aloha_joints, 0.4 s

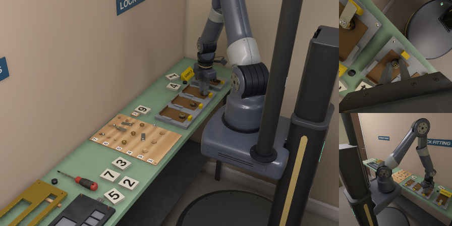R joints 43 45 107 0 28 78, 326 -252 31, 0 0 -100, -86 52 1, 21. Torso joints 473. Base. Camera -260 1253 1008, 37 -74 -57, -89 -46 2
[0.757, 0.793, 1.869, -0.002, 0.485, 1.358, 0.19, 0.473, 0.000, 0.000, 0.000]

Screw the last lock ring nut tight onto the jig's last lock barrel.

[0.761, 0.798, 1.865, 0.005, 0.489, 2.204, 0.00, 0.473, 0.000, 0.000, 0.000]
